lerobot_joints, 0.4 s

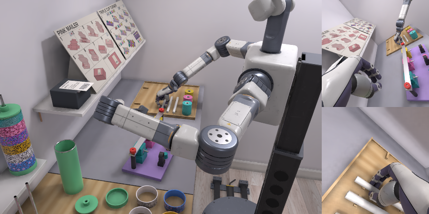R joints 80 44 -116 86 45 -30 60, 619 -226 23, 0 0 -100, 97 26 0, 11, tips 15 33 124, 24 59 126, 6 59 125, -10 40 64, -21 39 58. L joints 37 87 -30 90 138 -68 -66, 490 424 322, 17 -29 -94, -47 81 -34, 5, tips 15 -37 124, 24 -57 125, 6 -56 126, -10 -40 66, -22 -39 60. Torso joints 728. Base. Camera 4 1099 861, 37 -78 -50, -90 -43 1
{"right_j1.pos": 79.7, "right_j2.pos": 43.8, "right_j3.pos": -115.7, "right_j4.pos": 86.3, "right_j5.pos": 45.0, "right_j6.pos": -29.8, "right_j7.pos": 60.5, "right_grip.pos": 11, "right_thumb_x.pos": 15.1, "right_thumb_y.pos": 33.0, "right_thumb_z.pos": 124.2, "right_index_x.pos": 23.8, "right_index_y.pos": 58.9, "right_index_z.pos": 125.7, "right_middle_x.pos": 6.4, "right_middle_y.pos": 59.0, "right_middle_z.pos": 125.3, "right_ring_x.pos": -10.1, "right_ring_y.pos": 40.5, "right_ring_z.pos": 64.3, "right_little_x.pos": -21.3, "right_little_y.pos": 39.0, "right_little_z.pos": 58.3, "left_j1.pos": 36.6, "left_j2.pos": 86.8, "left_j3.pos": -30.3, "left_j4.pos": 90.2, "left_j5.pos": 137.6, "left_j6.pos": -67.7, "left_j7.pos": -65.9, "left_grip.pos": 5, "left_thumb_x.pos": 14.7, "left_thumb_y.pos": -36.8, "left_thumb_z.pos": 124.2, "left_index_x.pos": 23.7, "left_index_y.pos": -56.8, "left_index_z.pos": 125.4, "left_middle_x.pos": 6.4, "left_middle_y.pos": -56.1, "left_middle_z.pos": 125.7, "left_ring_x.pos": -9.7, "left_ring_y.pos": -40.5, "left_ring_z.pos": 66.2, "left_little_x.pos": -21.6, "left_little_y.pos": -39.2, "left_little_z.pos": 59.9, "t1.pos": 728.3, "forward.pos": 0.0, "left.pos": 0.0, "turn_left.pos": 0.0}

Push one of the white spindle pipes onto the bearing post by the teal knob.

{"right_j1.pos": 82.6, "right_j2.pos": 45.1, "right_j3.pos": -115.7, "right_j4.pos": 89.0, "right_j5.pos": 47.8, "right_j6.pos": -31.7, "right_j7.pos": 58.6, "right_grip.pos": 0, "right_thumb_x.pos": 17.0, "right_thumb_y.pos": 52.8, "right_thumb_z.pos": 117.0, "right_index_x.pos": 21.8, "right_index_y.pos": 48.9, "right_index_z.pos": 121.6, "right_middle_x.pos": 5.6, "right_middle_y.pos": 49.0, "right_middle_z.pos": 121.3, "right_ring_x.pos": -10.0, "right_ring_y.pos": 40.4, "right_ring_z.pos": 60.0, "right_little_x.pos": -20.5, "right_little_y.pos": 39.5, "right_little_z.pos": 54.7, "left_j1.pos": 36.6, "left_j2.pos": 86.9, "left_j3.pos": -30.3, "left_j4.pos": 90.2, "left_j5.pos": 137.7, "left_j6.pos": -67.7, "left_j7.pos": -66.0, "left_grip.pos": 5, "left_thumb_x.pos": 14.6, "left_thumb_y.pos": -36.8, "left_thumb_z.pos": 124.2, "left_index_x.pos": 23.7, "left_index_y.pos": -56.8, "left_index_z.pos": 125.4, "left_middle_x.pos": 5.9, "left_middle_y.pos": -56.3, "left_middle_z.pos": 125.5, "left_ring_x.pos": -9.7, "left_ring_y.pos": -40.8, "left_ring_z.pos": 66.3, "left_little_x.pos": -21.4, "left_little_y.pos": -39.3, "left_little_z.pos": 60.0, "t1.pos": 728.3, "forward.pos": 0.0, "left.pos": 0.1, "turn_left.pos": 0.0}
